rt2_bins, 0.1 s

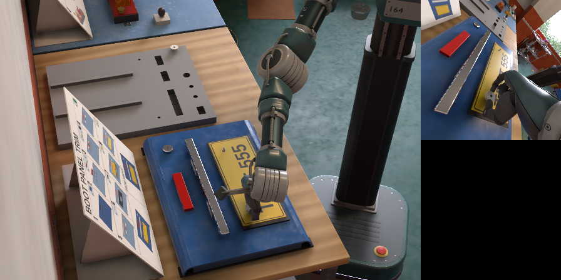R 566 -276 50, -1 5 -100, -91 -41 -1, 10, tips 18 29 107, 19 63 108, 6 45 63, -10 43 56, -22 42 51. Base. Camera 1623 -111 1271, -71 -18 -68, -26 97 1

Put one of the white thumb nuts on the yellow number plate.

0 128 128 128 128 128 128 255 128 127 128 128 129 128 128 128 128 128 128 128 128 128 128 128 128 128
